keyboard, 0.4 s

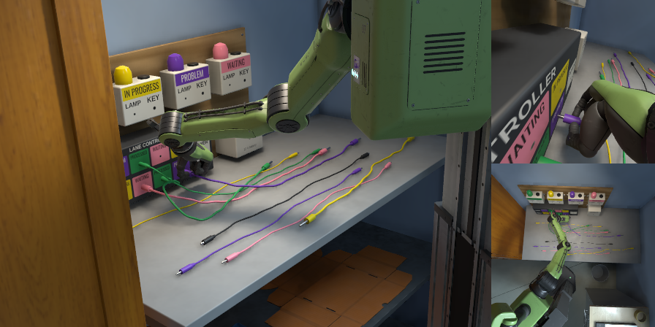R -183 598 1482, -28 92 26, 72 3 70, 1, tips 16 35 106, 18 58 108, 6 45 63, -10 43 56. Base. Camera 1455, -2 36 93, 100 6 0

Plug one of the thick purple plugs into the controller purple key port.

> a8 r3 w5 j1 x1
